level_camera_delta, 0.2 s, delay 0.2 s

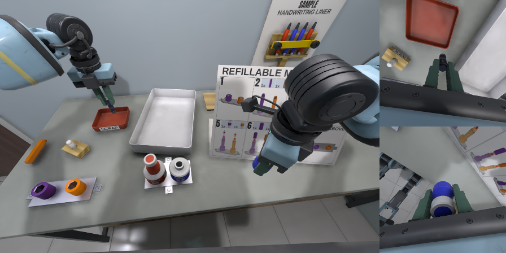R 178 316 161, 1 100 1, 57 -1 82, 39. L -288 314 396, 0 100 -1, 99 0 17, 15. Base. Camera 1246, 0 75 66, 100 0 0

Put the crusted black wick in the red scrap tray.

R500500500500500500491 L448537541501499501494 B500500500
